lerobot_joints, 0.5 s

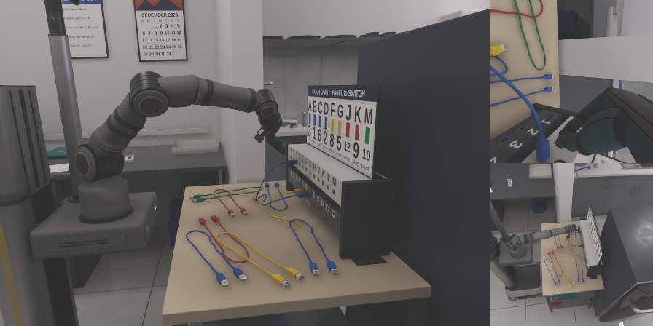R joints 40 44 59 78 3 48 -119, 608 94 178, 62 6 -78, -24 97 -11, 0, tips 13 36 105, 14 45 106, 5 37 58. Torso joints 482. Base. Camera 352 -933 394, 12 97 -23, 99 -13 -3
{"j1.pos": 39.9, "j2.pos": 43.7, "j3.pos": 59.4, "j4.pos": 78.4, "j5.pos": 2.8, "j6.pos": 47.8, "j7.pos": -118.9, "grip.pos": 0, "thumb_x.pos": 12.6, "thumb_y.pos": 36.0, "thumb_z.pos": 104.9, "index_x.pos": 14.1, "index_y.pos": 44.8, "index_z.pos": 106.0, "middle_x.pos": 5.3, "middle_y.pos": 36.8, "middle_z.pos": 57.5, "t1.pos": 481.5, "forward.pos": 0.0, "left.pos": 0.0, "turn_left.pos": 0.0}

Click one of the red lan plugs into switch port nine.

{"j1.pos": 36.6, "j2.pos": 26.7, "j3.pos": 56.7, "j4.pos": 94.0, "j5.pos": 22.4, "j6.pos": 27.0, "j7.pos": -98.0, "grip.pos": 1, "thumb_x.pos": 12.6, "thumb_y.pos": 40.0, "thumb_z.pos": 102.8, "index_x.pos": 14.8, "index_y.pos": 40.1, "index_z.pos": 104.6, "middle_x.pos": 5.3, "middle_y.pos": 36.8, "middle_z.pos": 58.6, "t1.pos": 481.6, "forward.pos": 0.0, "left.pos": 0.0, "turn_left.pos": 0.0}
